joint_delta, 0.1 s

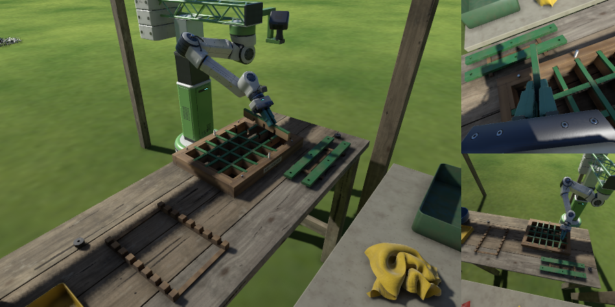R joints 103 108 -120 132 19 -32 -90, 745 -318 136, 73 -17 -66, -23 -97 0, 11. Torso joints 383. Base. Camera 1410 -1368 748, -56 64 -53, 76 64 -2

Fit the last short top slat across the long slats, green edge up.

R552507473494471628428489 B500500500
